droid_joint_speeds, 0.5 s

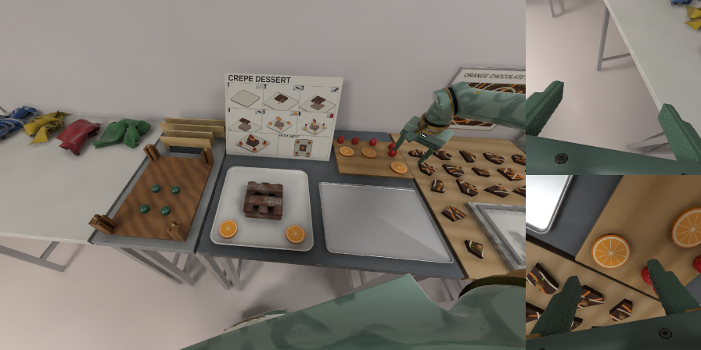R joints 104 73 -122 68 -109 75 -140, 454 -629 100, 8 -16 -98, 90 43 0, 71. L joints 118 129 -74 127 101 -101 -119, 240 641 372, 58 50 -65, 65 -76 -1, 102. Torso joints 376. Base. Head -15 50. Camera 127 -20 549, 62 -17 -77, -26 -97 0

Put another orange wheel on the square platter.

[-0.34, -0.14, 0.05, -0.27, 0.22, -0.29, 0.01, 0.35, 0.00, 0.00, 0.00, 0.00, 0.00, 0.00, 0.00, 0.07, 0.000, 0.000, 0.000, 0.000, 0.00, 0.00]
